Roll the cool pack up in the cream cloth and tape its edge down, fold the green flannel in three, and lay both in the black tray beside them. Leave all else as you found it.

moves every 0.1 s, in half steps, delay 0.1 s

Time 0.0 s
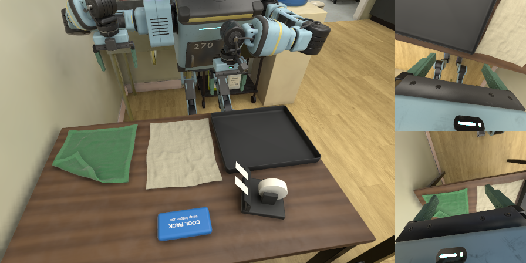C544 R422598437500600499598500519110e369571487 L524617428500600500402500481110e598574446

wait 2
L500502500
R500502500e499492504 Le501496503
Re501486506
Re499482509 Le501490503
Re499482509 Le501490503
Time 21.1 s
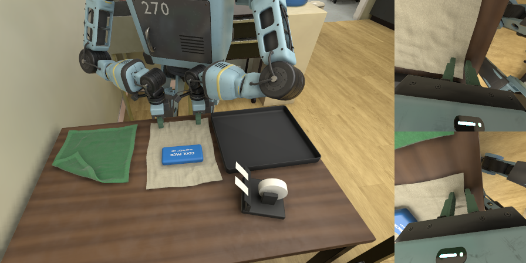C544 R456653415500600499489501599013e391599456 L496652421500600500489500599015e554575375

R500506493502500501495 L502506490502500501494
R500506490 L504506488500500500500
R500506490500500500494 L502506490500500500495
R500506493
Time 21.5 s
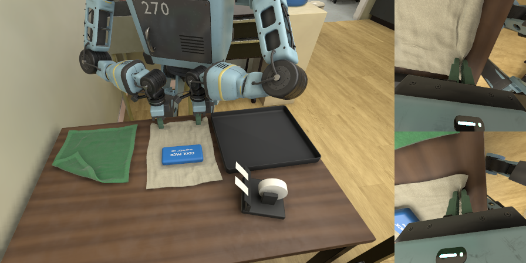C544 R456653414500600500489500599003e391599455 L496652419499600500489500599002e555574375

hold
hold
hold
R499482487 L503480485
R502456477 L505454472
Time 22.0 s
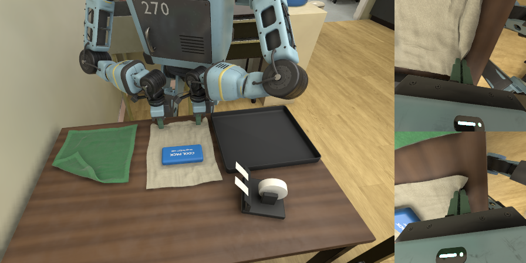C544 R456653413500600500489500599002e392599454 L496652419500600500489500599002e556573374

R504442469 L504442469
R503444471 L503442471
R504448469 L503446468e512458476
R505452465 L505450462
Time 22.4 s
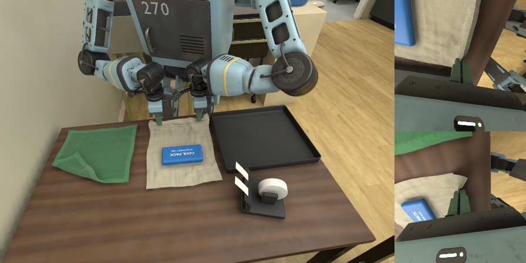C544 R457641407500600499489501599002e393597447 L497639412499600500489500599002e559564369

R506456453 L506456449
R507460444e514478444 L508460440
R507466437e505464430 L509466434
R507472430e502454423 L508472428
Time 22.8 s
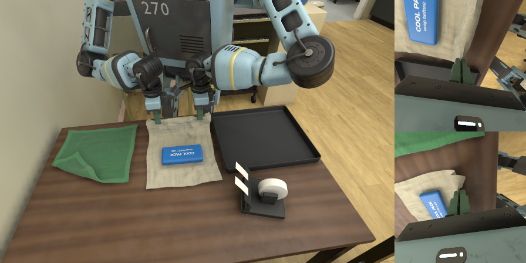C544 R458631396500600500489500599002e396592434 L498630400499600500489500599002e566553365

R510480429e510460436 L508480425
R508486428 L509488424
R508496428 L511498425
R510508429 L511510425
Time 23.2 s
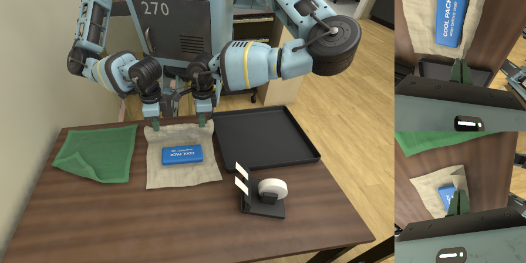C544 R460627380500600500489500599002e399585423 L500626384499600500489500599002e572546365

R509520431500500500500 L511522428499500497500
R507530437 L508532435
R506534453 L505536450
R504536466 L504538466e493508500
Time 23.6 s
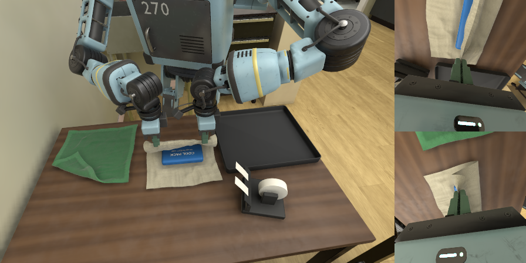C544 R462632365500600500489500599002e406581417 L502631369500600500489500599002e572546365

R504540473 L505542475e491510499
R503544478 L504546476
R502548480e528506502 L505550479
R502542480e529504503 L503544482
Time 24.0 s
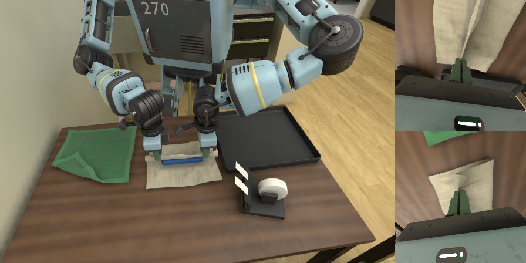C544 R462642359500600500489500599002e412581416 L502641363500600500489500599002e570549365

R502528490 L502528490
hold
hold
hold
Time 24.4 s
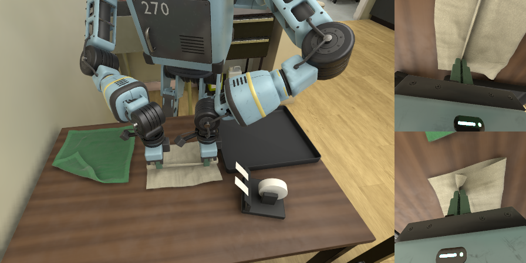C544 R462646357500600500489500599002e414581416 L503646361500600500489500599002e569551366

R500500500500500500511 L500500500500500500511
R500500500500500500528 L500500500500500500528
hold
R500498500 L498498499
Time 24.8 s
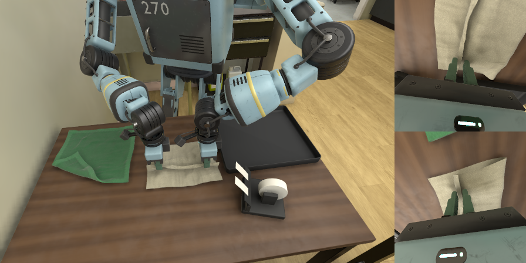C544 R462646357500600500489500599027e414581416 L503645361500600500489500599029e569551366

R501486496 L499488494
R501474488 L501476488
R504468481 L503470485
R504472473500500500509 L504472476500500500510
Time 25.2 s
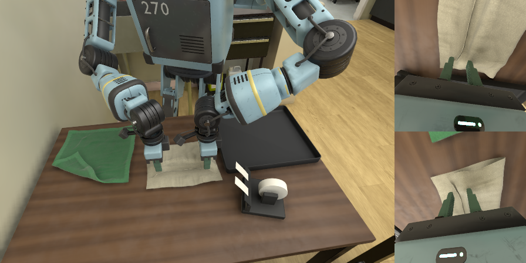C544 R462642356500600499489501599030e414579414 L503642359500600500489500599030e570548365

R505480450 L506480453
R508492428 L508490432
R508496442 L507496444
R504498476500500500500 L504498476
